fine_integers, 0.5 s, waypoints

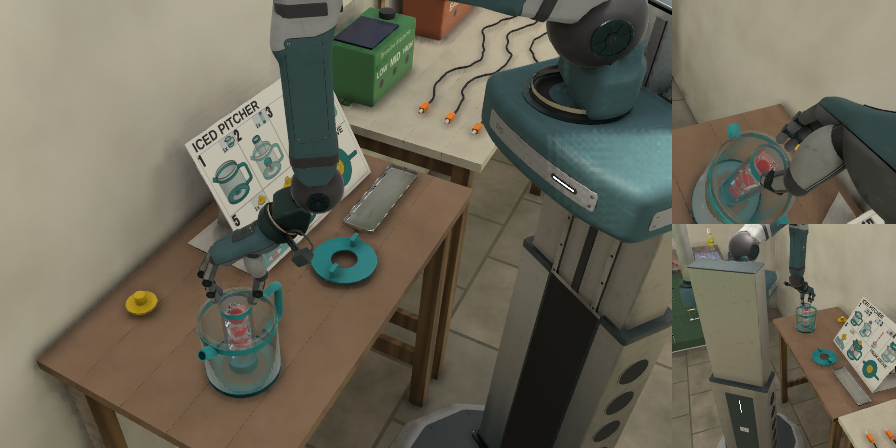R 504 -162 181, 12 5 -99, 87 -49 8, 40, tips 15 19 124, 21 75 125, 4 75 126. Base. Camera 679 581 974, -32 -68 -65, -90 43 0
50436,-16168,18118,26808,15827,1980,4020,1515,1950,12443,2111,7460,12544,380,7480,12568,0,0,0

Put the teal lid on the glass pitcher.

47137,-18485,19118,26744,15786,2052,2847,1517,2549,12443,2109,6869,12546,380,6880,12568,8,-1,1
